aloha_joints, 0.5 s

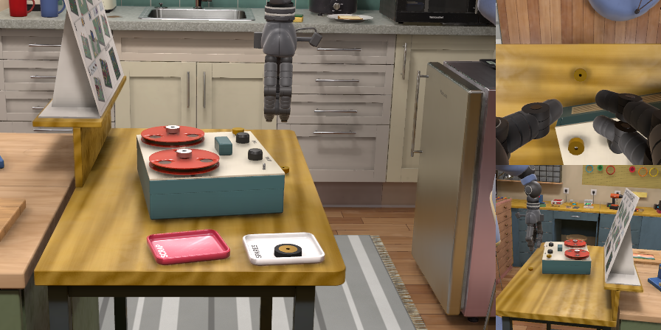R joints 136 37 -122 127 -68 27 75, 600 -179 138, 0 0 -100, -17 99 0, 34, tips 0 -29 177, 15 27 178, -15 28 178. Torso joints 548. Base. Camera 355 1443 512, 18 -94 -29, -98 -19 2
[2.371, 0.654, -2.126, 2.209, -1.188, 0.473, 1.303, 0.22, 0.000, -0.029, 0.177, 0.015, 0.027, 0.178, -0.015, 0.028, 0.178, 0.548, 0.000, 0.000, 0.000]

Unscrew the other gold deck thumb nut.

[2.310, 0.613, -2.086, 2.076, -1.245, 0.486, 2.227, 0.22, 0.000, -0.029, 0.177, 0.015, 0.028, 0.178, -0.015, 0.028, 0.178, 0.548, 0.000, 0.000, 0.000]
